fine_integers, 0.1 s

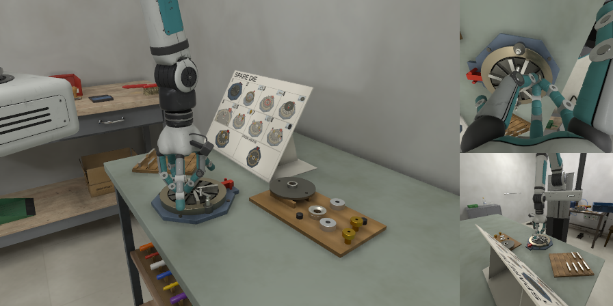R 416 -61 68, -3 -1 -100, -34 94 1, 6, tips 0 -9 146, 110 -36 130, 7 10 147, -6 10 147, -106 -35 135. Base. Camera -108 -552 433, 76 52 -37, 56 -83 -3
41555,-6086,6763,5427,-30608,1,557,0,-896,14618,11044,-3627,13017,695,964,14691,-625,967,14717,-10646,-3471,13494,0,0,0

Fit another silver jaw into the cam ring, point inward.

41405,-6394,5905,5443,-30579,86,0,0,274,13882,11070,-3643,12992,199,190,14204,-142,219,14270,-10841,-3536,13380,4,7,-1
